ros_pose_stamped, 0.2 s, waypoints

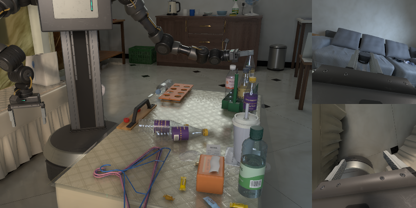R 474 -231 100, 0 0 -100, 0 -100 0, 110. L 221 945 294, 54 82 17, 83 -55 0, 30. Base. Camera 1704 27 584, -92 22 -34, 24 97 -1
right_pose: {position: {x: 0.4743, y: -0.2311, z: 0.1002}, orientation: {x: -1.000, y: 0.000, z: 0.000, w: 0.001}}
right_gripper: {position: 0.1100}
left_pose: {position: {x: 0.2208, y: 0.9446, z: 0.2941}, orientation: {x: -0.566, y: -0.305, z: -0.675, w: 0.363}}
left_gripper: {position: 0.0303}
base: {forward: 0.0000, left: 0.0000, turn_left: 0.000}

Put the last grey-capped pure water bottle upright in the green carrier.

right_pose: {position: {x: 0.4744, y: -0.2313, z: 0.1004}, orientation: {x: -1.000, y: 0.000, z: 0.000, w: 0.001}}
left_pose: {position: {x: 0.2287, y: 0.9459, z: 0.2829}, orientation: {x: -0.566, y: -0.305, z: -0.675, w: 0.363}}
left_gripper: {position: 0.0273}
